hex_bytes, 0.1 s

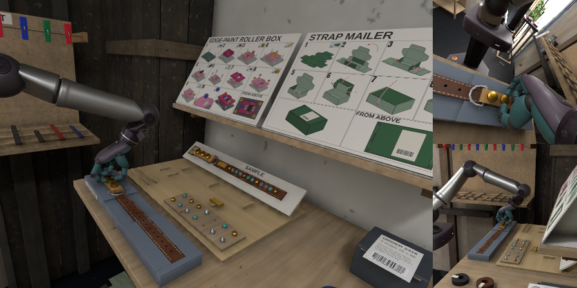R -297 369 696, 1 100 0, -90 1 -43, 8, tips 17 30 106, 18 63 107, 6 44 71, -9 40 63, -21 39 57. Base. Camera 402, 2 30 95, 100 -8 0

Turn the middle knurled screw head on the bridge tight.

7FD7FC7F47FB802943FFF7F37CC80D7FF83381080080280F8007FF811800800800800800800
